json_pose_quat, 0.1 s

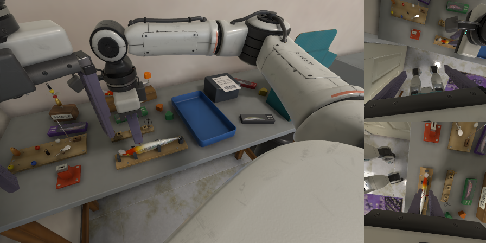R 464 -195 930, 0 -1 -100, 92 -38 0, 22. L 371 -38 1084, 0 0 -100, 0 -100 0, 128. Base. Camera 130 -57 1297, 53 -51 -68, -69 -72 0
{"right": {"position": [0.464, -0.195, 0.930], "rotation": [0.005, 0.832, 0.555, -0.005], "gripper": 0.022}, "left": {"position": [0.371, -0.038, 1.084], "rotation": [0.000, 1.000, 0.001, 0.000], "gripper": 0.128}, "base": [0.000, 0.000, 0.000]}

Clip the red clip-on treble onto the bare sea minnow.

{"right": {"position": [0.464, -0.195, 0.933], "gripper": 0.000}}
